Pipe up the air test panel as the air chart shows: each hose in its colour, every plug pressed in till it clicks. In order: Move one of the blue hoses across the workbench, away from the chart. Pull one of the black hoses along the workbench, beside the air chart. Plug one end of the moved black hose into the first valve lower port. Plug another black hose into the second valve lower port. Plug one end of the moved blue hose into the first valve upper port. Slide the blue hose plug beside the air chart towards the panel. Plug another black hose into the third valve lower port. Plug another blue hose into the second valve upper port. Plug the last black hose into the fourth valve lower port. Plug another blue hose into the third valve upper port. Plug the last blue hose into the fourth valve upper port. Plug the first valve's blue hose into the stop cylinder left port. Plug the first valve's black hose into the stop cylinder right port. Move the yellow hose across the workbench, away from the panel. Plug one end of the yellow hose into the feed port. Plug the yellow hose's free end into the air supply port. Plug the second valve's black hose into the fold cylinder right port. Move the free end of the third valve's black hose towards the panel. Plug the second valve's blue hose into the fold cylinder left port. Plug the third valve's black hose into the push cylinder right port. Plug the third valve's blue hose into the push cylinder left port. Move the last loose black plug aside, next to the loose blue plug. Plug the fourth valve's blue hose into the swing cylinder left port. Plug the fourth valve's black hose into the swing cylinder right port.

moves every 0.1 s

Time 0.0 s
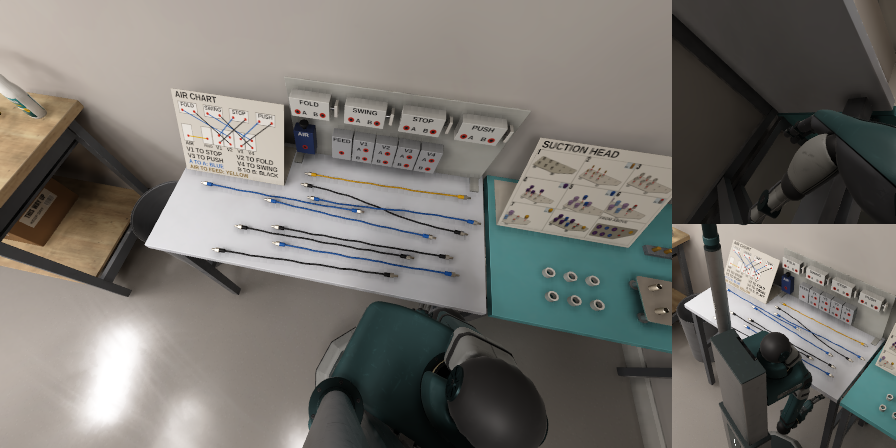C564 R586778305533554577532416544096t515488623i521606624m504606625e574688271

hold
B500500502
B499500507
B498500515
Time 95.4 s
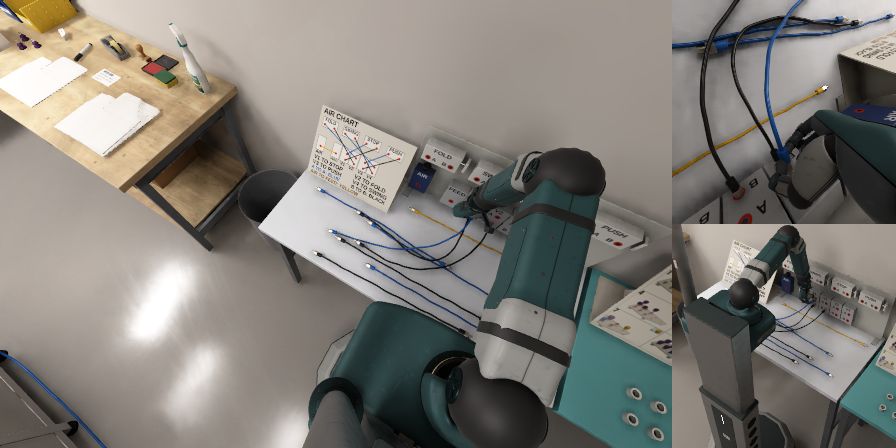C564 R627722368570570513431562537003t518534606i519558607m506545562e592590314

R503500504503496497500
R502501504502497497500
R502501504502498498500
R503500504501499499500
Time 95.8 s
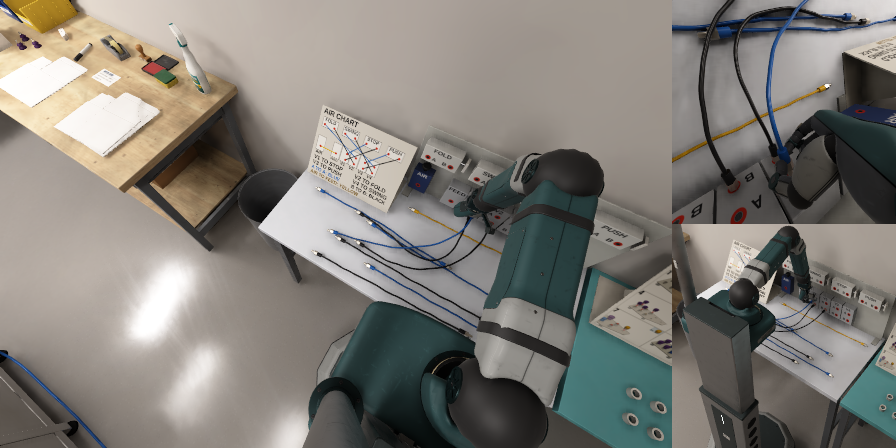C564 R628723370572567518432564536003t518534606i519558607m506545562e592591314

R503499504
R503499504
R503500505
R503500505
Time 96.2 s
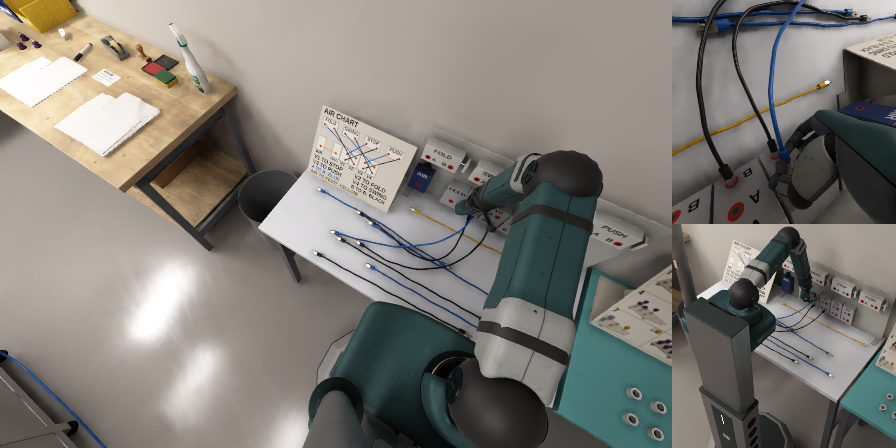C564 R629723372572566519432564536003t518535606i519559607m506545562e592592314

R503500505t501507497
R503499506t501508496i501492496
R503499505t501510496i502491495
Rt501511495i502489494
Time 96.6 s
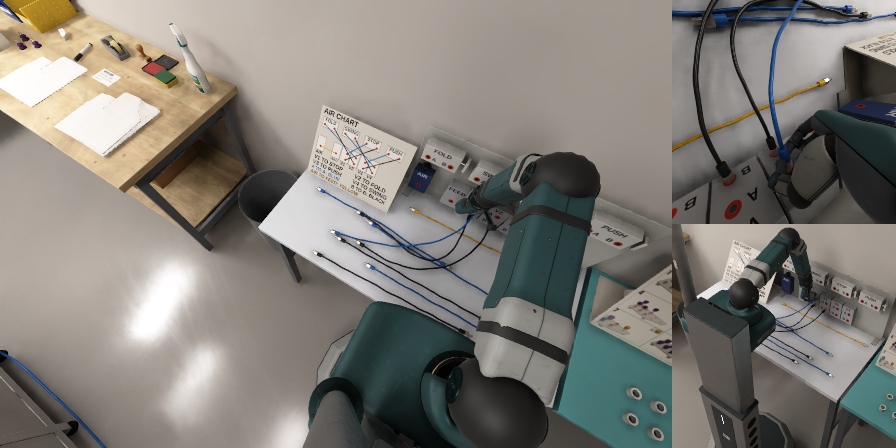C564 R630723373572567518432564536002t519535606i519559607m506545562e592593314

R502499503t501512494i502488493
Rt501513493i502487492
hold
hold
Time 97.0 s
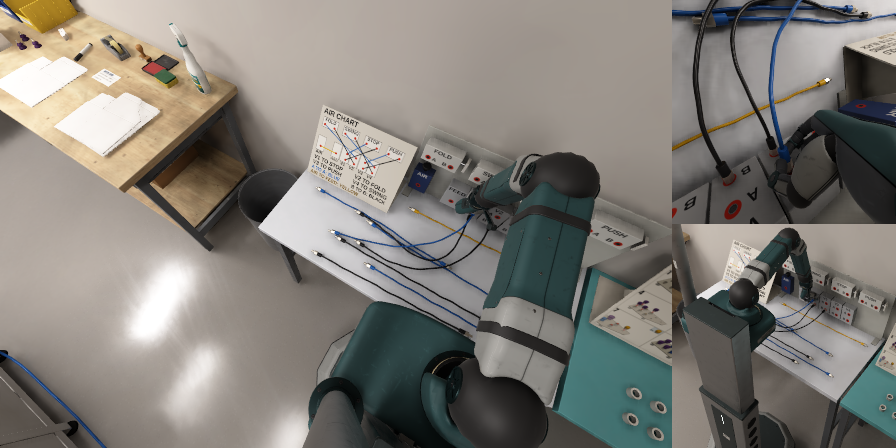C564 R630723373572567518432564536002t519535605i518559607m506545562e593593314

R502498504t500513494
R503497504
R504496505
R505496506
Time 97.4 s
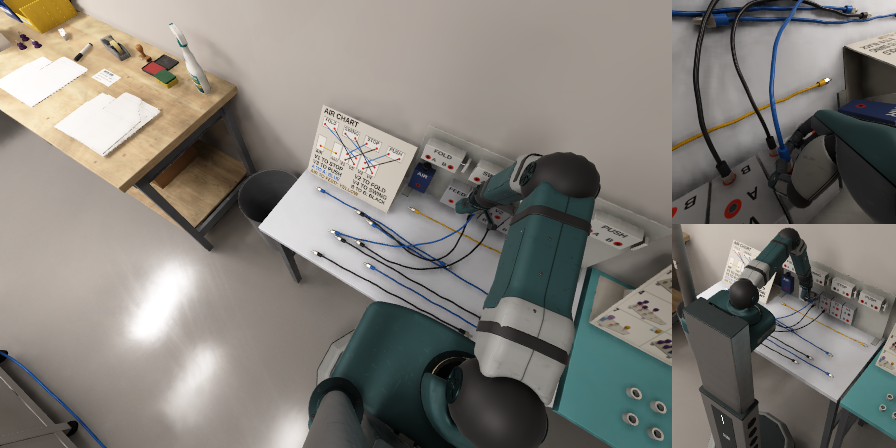C564 R630722373572567518432564535001t519536605i519559607m506545562e593593314

R505496507
R505496507
R505497507
R505497508
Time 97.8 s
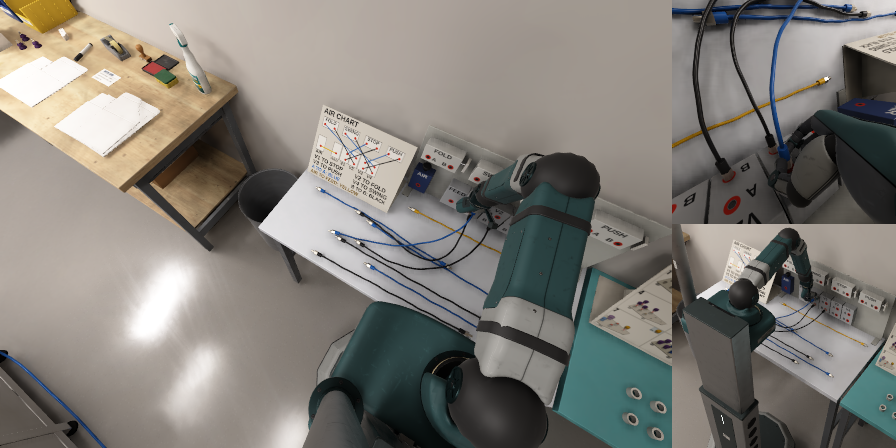C564 R631722374572567518432564535001t519536605i519559607m506545562e593593315

R505497508501501500500
hold
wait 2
R504497506
hold
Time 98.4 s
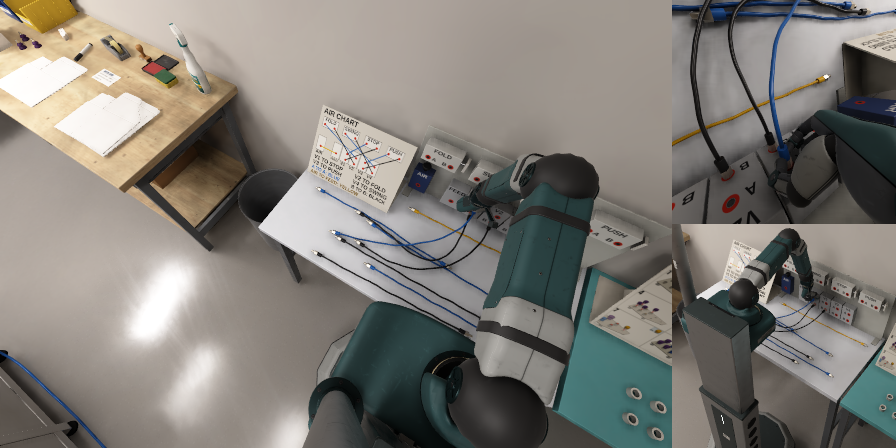C564 R631722375572567518432564536001t519536605i519559607m506545562e593594315

R504497507
hold
R505497507
hold
Rt499511495i503485491
hold
R504497507
R503498505
R501498503
